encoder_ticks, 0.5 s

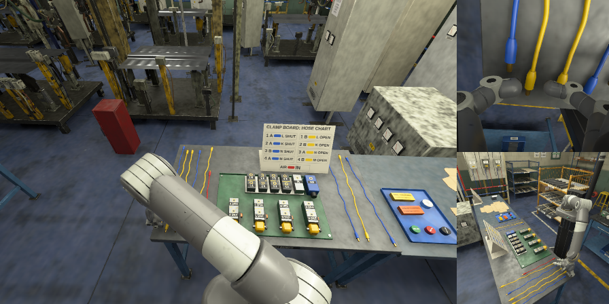R joints -43 68 -9 83 3 41 115, 525 340 21, -6 -7 -100, -13 -99 8, 28, tips 0 -27 158, 30 125 157, 0 24 160, -30 125 157. Torso joints 983. Base. Head -13 45. Camera 19 139 994, 69 -16 -71, -22 -97 0
1554,2824,1940,2989,2081,2518,3354,28,0,-27,158,30,125,157,0,24,160,-30,125,157,983,0,0,2048,1901,2562

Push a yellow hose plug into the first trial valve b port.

1560,2848,1952,2972,2057,2505,3301,28,0,-27,158,30,125,157,0,25,160,-30,125,157,983,0,0,2048,1901,2562
